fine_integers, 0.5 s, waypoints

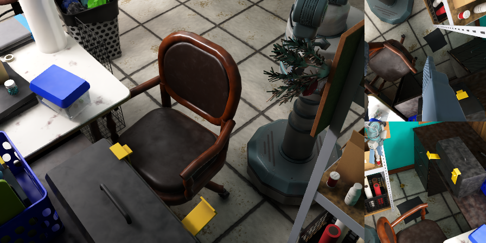R 205 436 1107, 2 6 -100, -2 100 6, 90. Camera 427 1346 1968, 9 -65 -76, -99 -9 -5
20498,43586,110676,-327,31167,983,8999

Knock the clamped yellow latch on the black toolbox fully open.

39705,50566,108525,-2683,28380,4304,9000
